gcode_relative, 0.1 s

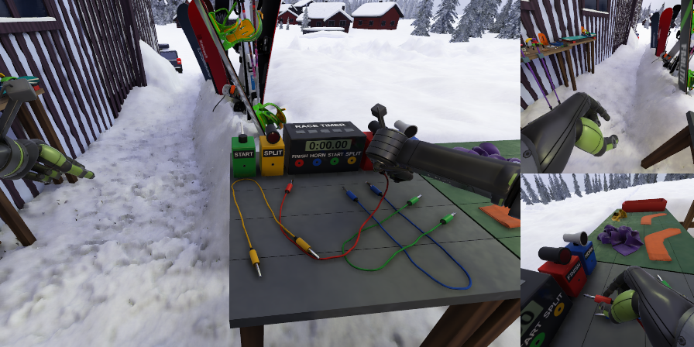R 666 -418 855, 65 1 -76, -1 -100 -2, 1, tips 15 36 124, 16 60 125, 6 45 63, -10 43 56, -22 41 51. L 588 309 950, 46 -46 -76, -71 -71 0, 17, tips 15 -24 124, 15 -69 126, 6 -43 75, -10 -40 66, -22 -39 60. Base. Camera 111 -10 1220, 84 -10 -54, -11 -99 0

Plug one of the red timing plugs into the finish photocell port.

T1 G91 G1 X4.3 Y-13.7 Z-5.9 A0.0 B0.0 C0.0 S0.0
T1 M100 (thumb) 0.0 3.0 -2.0
T1 M100 (index) 1.0 -3.0 -2.0
T2 G91 G1 X0.0 Y0.0 Z0.0 A0.0 B0.0 C0.0 S17.6
